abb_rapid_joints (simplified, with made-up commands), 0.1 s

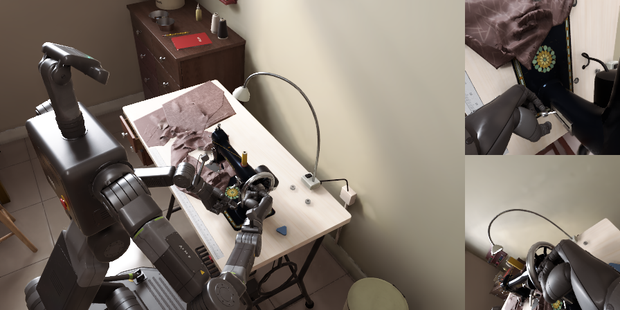R joints 10 68 -44 107 47 23 98, 436 -220 967, 26 97 -1, 97 -26 0, 0, tips 21 44 80, 17 48 125, 6 44 75, -10 40 66, -22 38 60. L joints 13 -1 -46 95 8 -60 152, 417 -153 825, 41 -89 -21, -23 -32 92, 13, tips 15 -27 124, 15 -67 125, 6 -43 74, -10 -40 66, -21 -39 60. Torso joints 337. Base. Camera -204 -904 1967, 47 57 -67, 77 -63 0
T_ROB_R: MoveAbsJ [9.9,67.6,-44.3,106.6,46.7,23.1,98.5], v10, fine, tool0;
T_ROB_R: g_MoveTo 0.0;
T_ROB_R: Set_thumb [21.1,44.1,80.2];
T_ROB_R: Set_index [17.2,47.8,124.5];
T_ROB_R: Set_middle [5.9,43.7,74.5];
T_ROB_R: Set_ring [-10.0,40.3,66.2];
T_ROB_R: Set_little [-22.2,38.4,60.3];
T_ROB_L: MoveAbsJ [13.2,-1.1,-46.4,95.0,8.3,-60.2,151.6], v10, fine, tool0;
T_ROB_L: g_MoveTo 13.1;
T_ROB_L: Set_thumb [14.6,-26.8,124.2];
T_ROB_L: Set_index [14.9,-66.5,125.5];
T_ROB_L: Set_middle [6.4,-43.4,74.4];
T_ROB_L: Set_ring [-10.1,-40.3,66.1];
T_ROB_L: Set_little [-21.4,-39.1,60.0];
Set_torso [337.4];
Set_base [0.0,0.0,0.0];

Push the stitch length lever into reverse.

T_ROB_R: MoveAbsJ [9.9,67.6,-44.3,106.6,46.8,23.1,98.4], v10, fine, tool0;
T_ROB_R: Set_thumb [20.9,44.4,80.0];
T_ROB_R: Set_index [17.1,45.4,123.7];
T_ROB_R: Set_middle [5.8,43.4,74.3];
T_ROB_R: Set_ring [-9.8,40.2,66.6];
T_ROB_R: Set_little [-22.2,38.4,60.2];
T_ROB_L: g_MoveTo 13.2;
T_ROB_L: Set_thumb [14.7,-26.7,124.2];
T_ROB_L: Set_index [14.7,-66.6,125.5];
T_ROB_L: Set_middle [6.0,-43.3,74.9];
T_ROB_L: Set_ring [-10.1,-40.4,66.6];
T_ROB_L: Set_little [-21.2,-39.1,60.1];
Set_base [0.0,-0.1,0.0];
